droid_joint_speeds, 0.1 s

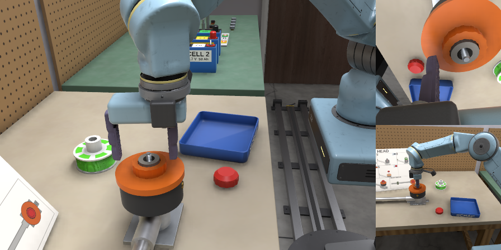R joints -37 47 21 67 -39 82 -62, 486 467 144, 0 1 -100, 99 12 0, 72. Torso joints 513. Camera 382 917 426, 14 -87 -46, -99 -14 -3

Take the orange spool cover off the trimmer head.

[0.00, 0.07, -0.01, -0.01, 0.01, -0.08, 0.03, 0.00, 0.000]
